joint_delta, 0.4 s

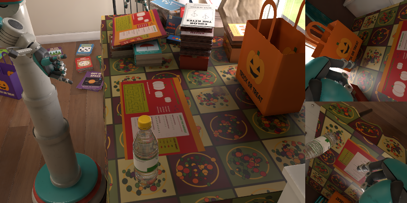R joints -56 53 5 111 142 32 104, 204 -366 1052, 92 -39 0, 0 0 -100, 47, tips 10 -8 81, 10 69 82, 4 29 49, -6 27 44, -14 25 40. L joints 70 1 -90 54 57 -43 36, 418 -83 1096, -5 -9 -99, -87 50 0, 44, tips 10 8 81, 14 -69 82, 4 -23 48, -6 -23 42, -13 -23 39. Torso joints 609. Camera 326 -1000 1432, 12 77 -63, 99 -16 -1

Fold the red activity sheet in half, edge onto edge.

R492481527513526488456501t500500500i500500500m500500500r500500500l501500500 L475502566511456464478499t500500500m500500500r500501501l501500500 T477
